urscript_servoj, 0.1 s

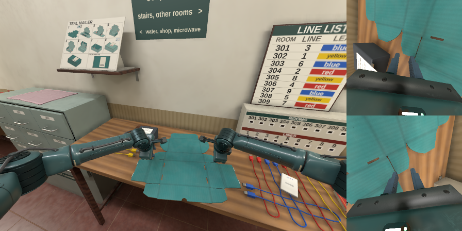R joints 74 40 -85 89 53 -71 -23, 594 -218 862, 45 -8 -89, 87 -20 46, 34. L joints 75 29 -88 82 53 -58 -34, 623 105 862, 53 -13 -84, -84 8 -54, 26. Torso joints 377. Base. Head 0 27. Camera 121 0 1335, 89 0 -45, 0 -100 0
servoj([1.2831, 0.7016, -1.4890, 1.5552, 0.9219, -1.2313, -0.4005]) # right
rq_move(175) # right
servoj([1.3075, 0.5035, -1.5439, 1.4304, 0.9315, -1.0147, -0.6003]) # left
rq_move(194) # left
set_torso([0.377])
set_base([0.000, 0.000, 0.0000])
set_head([-0.0019, 0.4715])

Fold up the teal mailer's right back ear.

servoj([1.2834, 0.6729, -1.4718, 1.5106, 0.9556, -1.2631, -0.2845]) # right
rq_move(115) # right
servoj([1.2651, 0.4645, -1.5037, 1.3947, 0.9696, -0.8796, -0.6598]) # left
set_base([0.000, 0.000, -0.0002])
